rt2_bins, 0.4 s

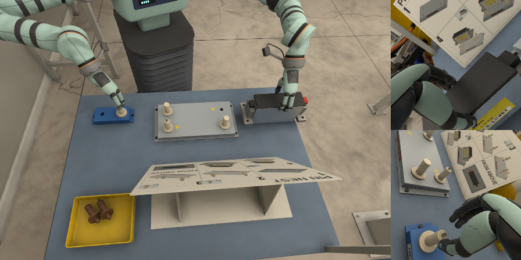R 436 -272 97, 2 0 -100, 94 33 1, 30, tips 13 18 104, 18 61 106, 3 61 105. L 658 224 110, 0 0 -100, -94 34 0, 49, tips 13 -8 105, 17 -70 106, 3 -71 106. Base. Camera 926 -226 677, -43 22 -87, 42 91 3

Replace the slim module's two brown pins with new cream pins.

0 127 128 104 128 128 128 160 128 128 128 128 128 128 128 128 128 128 128 128 128 128 128 146 128 128 128 128 128 128 128 128 128 128 128 128
